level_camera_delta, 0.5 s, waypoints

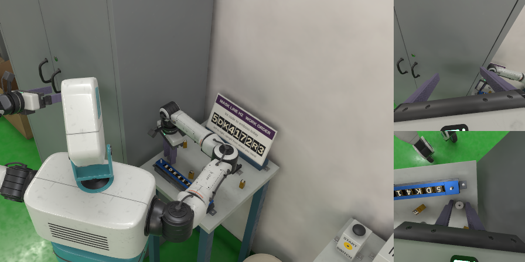R -42 1383 1187, 0 100 0, -52 0 85, 38. L -404 1001 1134, 57 37 73, 81 -34 -47, 128. Base. Camera 1405, 4 72 70, 100 -5 0

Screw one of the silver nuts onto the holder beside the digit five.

R500505500500501500462 L500500500 B499500500
